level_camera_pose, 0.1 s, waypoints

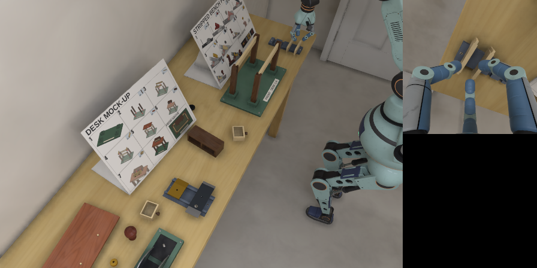R 469 1083 1373, -1 100 0, -88 -1 48, 32, tips 0 -24 147, 21 12 147, -20 12 147. Base. Camera 1167, 0 80 59, 100 -1 0
R617771593499600500412499548032t500500500i500500500m500500500 B500500500

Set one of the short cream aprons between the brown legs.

R617774593499600500412499548031t500499500i500501500m501500500
